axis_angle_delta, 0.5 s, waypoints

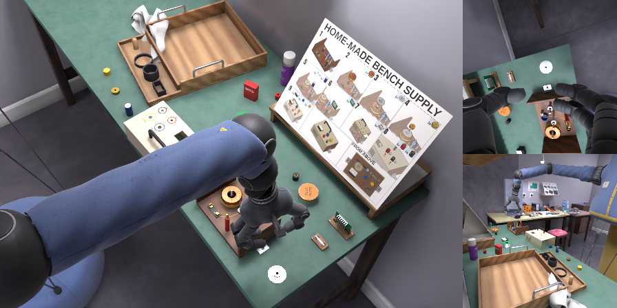R 813 -510 151, 18 -4 -98, -98 -8 -18, 47, tips 0 -36 160, 15 34 160, -15 34 160. Base. Camera 608 -994 1159, 13 58 -80, 98 -22 0

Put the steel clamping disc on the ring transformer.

position: 1.3 -3.4 -4.0; rotation: 0.20 0.92 -0.34 10.5; gripper: 4.8; thumb: 0.0 -0.1 -0.2; index: 0.0 0.1 0.0; middle: 0.0 0.1 0.0
base: 0.0 0.1 0.0
